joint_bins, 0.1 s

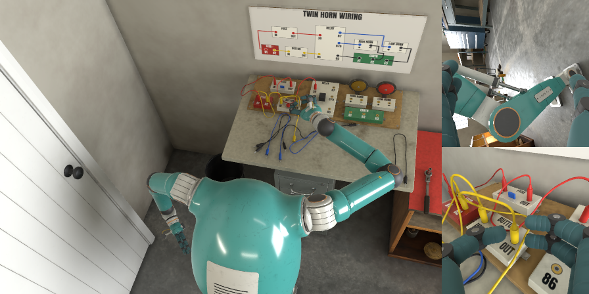R joints 80 64 -49 112 -148 31 -44, 652 -59 934, 73 62 -27, 65 -76 2, 19, tips 0 -18 129, 12 18 130, -12 17 130. L joints 46 56 -112 53 -20 69 -1, 24 370 455, -68 -63 -38, 24 29 -93, 126, tips 0 75 145, 12 -74 147, -12 -74 147. Torso joints 361. Base. Camera -509 -291 2340, 50 29 -82, 29 -94 -16

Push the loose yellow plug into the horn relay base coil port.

136 135 125 134 145 138 128 38 128 128 128 128 128 128 128 128 128 128 128 128 128 128 128 128 255 128 128 128 128 128 128 128 128 128 128 128 128 128
